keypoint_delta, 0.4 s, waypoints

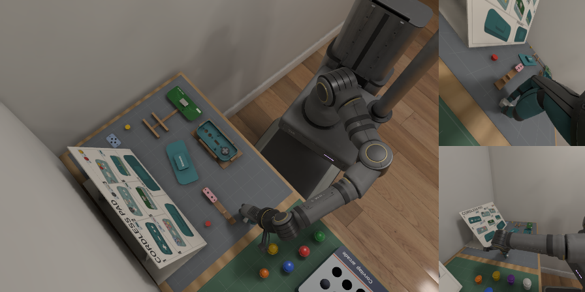R 124 1257 261, 0 100 0, -75 0 66, 2, tips 13 28 104, 14 49 105, 6 37 60. Base. Camera 1275, 3 93 38, 100 -3 0

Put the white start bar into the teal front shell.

R500477501496500504503500498t501511497i502489496m500500497 B500501500
